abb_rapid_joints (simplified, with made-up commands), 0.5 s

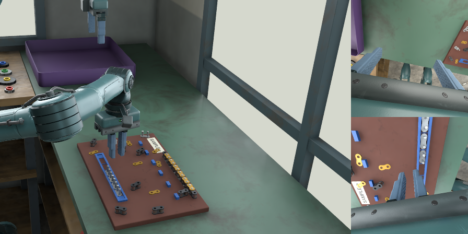R joints 118 42 -113 100 -70 83 -49, 460 -193 60, -1 0 -100, -98 -21 1, 17. L joints 140 23 -127 64 -45 100 -150, 507 201 267, 0 0 -100, 0 -100 0, 110. Torso joints 266. Base. Camera 127 -1281 727, 38 82 -44, 92 -39 7
T_ROB_R: MoveAbsJ [117.9,41.6,-113.2,100.4,-69.9,83.2,-48.8], v10, fine, tool0;
T_ROB_R: g_MoveTo 16.9;
T_ROB_L: MoveAbsJ [140.1,22.9,-127.1,64.0,-44.7,100.2,-150.2], v10, fine, tool0;
T_ROB_L: g_MoveTo 110.0;
Set_torso [266.1];
Set_base [0.0,0.0,0.0];

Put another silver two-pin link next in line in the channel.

T_ROB_R: MoveAbsJ [108.4,17.2,-106.9,67.4,-69.6,86.9,-92.7], v300, fine, tool0;
T_ROB_L: MoveAbsJ [140.2,22.9,-127.0,63.8,-44.7,100.3,-150.2], v10, fine, tool0;
Set_base [-0.1,0.0,0.0];
